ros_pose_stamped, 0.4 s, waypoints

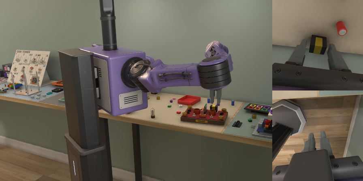R 390 -290 183, 0 0 -100, 59 -81 0, 16. L 578 470 33, 27 12 -96, -41 91 0, 51. Base. Camera -509 -1185 600, 48 83 -28, 86 -51 -5
right_pose: {position: {x: 0.3905, y: -0.2901, z: 0.1835}, orientation: {x: -0.951, y: -0.310, z: 0.000, w: 0.000}}
right_gripper: {position: 0.0157}
left_pose: {position: {x: 0.5779, y: 0.4701, z: 0.0326}, orientation: {x: -0.209, y: 0.966, z: 0.032, w: 0.146}}
left_gripper: {position: 0.0511}
base: {forward: 0.0000, left: 0.0000, turn_left: 0.000}

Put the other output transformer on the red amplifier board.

right_pose: {position: {x: 0.3904, y: -0.2900, z: 0.1836}, orientation: {x: -0.951, y: -0.310, z: 0.000, w: 0.000}}
left_pose: {position: {x: 0.5775, y: 0.4701, z: 0.0322}, orientation: {x: -0.209, y: 0.966, z: 0.032, w: 0.146}}
left_gripper: {position: 0.0111}
base: {forward: 0.0000, left: 0.0000, turn_left: -0.001}
